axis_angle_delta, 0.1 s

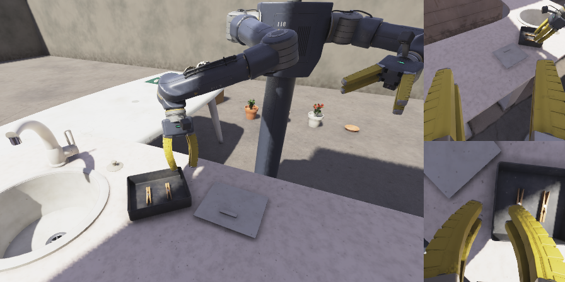R 645 -404 75, 41 16 -90, 38 -92 0, 39. L 613 88 306, 54 -74 -41, -78 -62 11, 110. Camera 1198 -276 498, -86 -6 -50, -7 100 1

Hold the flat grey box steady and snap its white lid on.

right position: 0.1 0.1 -0.5; rotation: -0.22 0.88 0.41 1.2; gripper: 3.8
left position: 0.0 0.0 0.0
